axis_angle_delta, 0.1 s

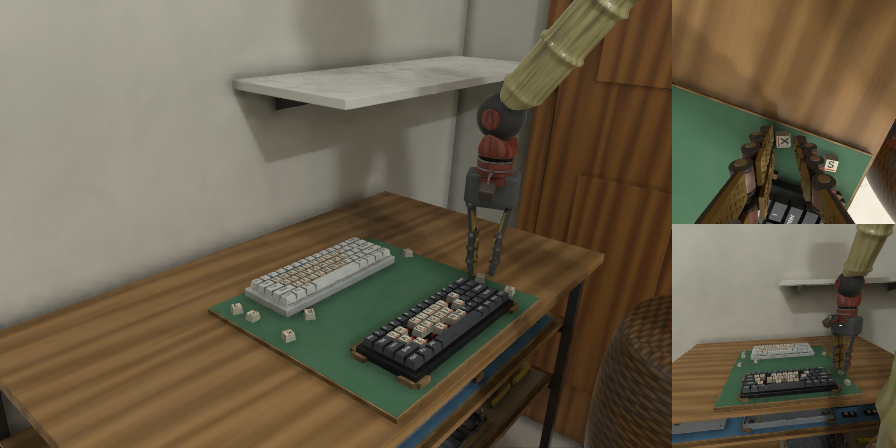R 433 87 48, 0 0 -100, -83 -55 0, 22. Camera -173 912 512, 73 -57 -37, -61 -79 2

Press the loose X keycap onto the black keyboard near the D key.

position: 0.1 0.1 -0.7; rotation: -0.63 -0.03 0.78 0.1
